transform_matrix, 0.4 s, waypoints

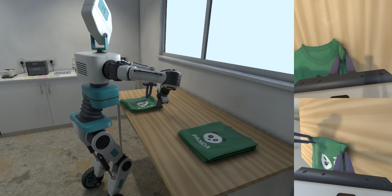R 458 -160 815, 20 54 -82, -28 -77 -57, 8. L 562 87 799, -13 5 -99, 93 -34 -14, 19. Base. Camera -437 -1062 1338, 61 71 -34, 76 -65 0
right matrix: 0.939 -0.280 0.198 0.458 -0.343 -0.769 0.539 -0.160 0.002 -0.574 -0.819 0.815; gripper: 0.008
left matrix: 0.346 0.928 -0.135 0.562 0.938 -0.343 0.047 0.087 -0.003 -0.142 -0.990 0.799; gripper: 0.019
base: 0.000 0.000 0.000

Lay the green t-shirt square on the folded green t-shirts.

right matrix: 0.939 -0.280 0.197 0.458 -0.343 -0.770 0.538 -0.160 0.001 -0.573 -0.819 0.815
left matrix: 0.346 0.927 -0.144 0.555 0.938 -0.342 0.052 0.091 -0.001 -0.153 -0.988 0.797; gripper: 0.008
